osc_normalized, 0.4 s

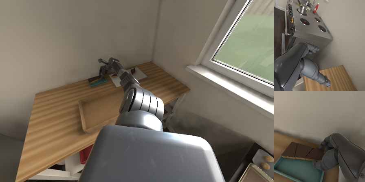R 445 -752 29, 42 34 -84, 63 -78 0, 27, tips 14 18 124, 15 75 125, 6 45 70, -10 41 62, -22 40 56. L 441 32 301, 46 -81 -36, -84 -53 12, 96, tips 15 12 123, 21 -106 124, 4 -106 125, -13 -107 122, -28 -104 102. Base. Head -82 45. Camera 15 -84 558, 8 -70 -71, -99 -14 3

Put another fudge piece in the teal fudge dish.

[-0.061, -0.017, 0.201, 0.003, 0.001, 0.013, 0.41, 0.000, 0.000, 0.000, 0.000, 0.013, 0.000, 0.000, -0.004, 0.008, 0.000, 0.001, 0.007, 0.003, -0.001, 0.011, 0.000, 0.000, 0.000, 0.000, 0.000, 0.000, -1.00, 0.000, 0.000, 0.000, 0.000, 0.000, 0.000, 0.000, 0.000, 0.000, 0.000, 0.000, 0.000, 0.000, 0.000, 0.000, 0.000, 0.000, 0.000, 0.000, 0.000]
